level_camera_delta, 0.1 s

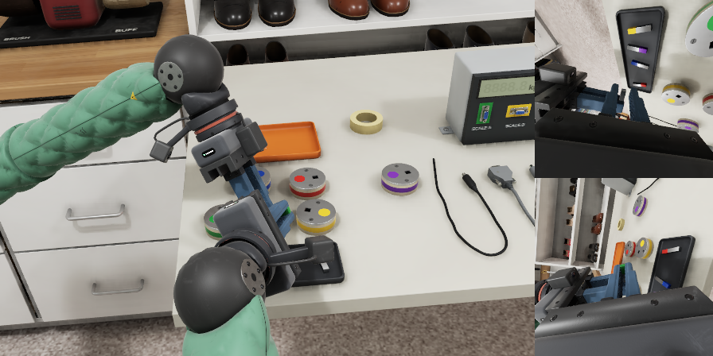R -7 477 571, 29 30 91, 41 82 -40, 7. L -32 484 584, 41 82 -41, 29 31 91, 20. Camera 585, -3 59 81, 100 5 0

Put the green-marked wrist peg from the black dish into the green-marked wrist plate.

R500500500500500500493 L500500500500500500504
